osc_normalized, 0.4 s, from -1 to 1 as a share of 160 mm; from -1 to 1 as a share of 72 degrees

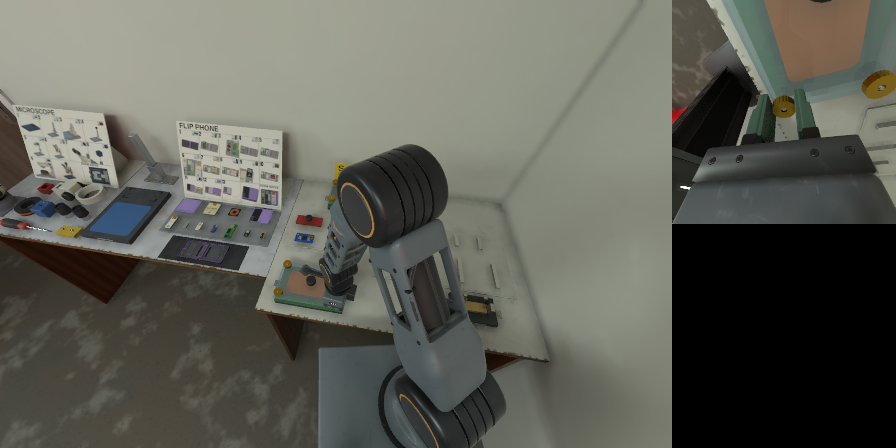R 327 147 862, -1 0 -100, 95 -32 -1, 26. Base. Camera 17 164 1583, 64 -2 -77, -4 -100 0

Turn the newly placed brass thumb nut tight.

[0.002, 0.006, -0.001, -0.004, -0.002, -0.368, 0.13, 0.000, 0.000, 0.000]
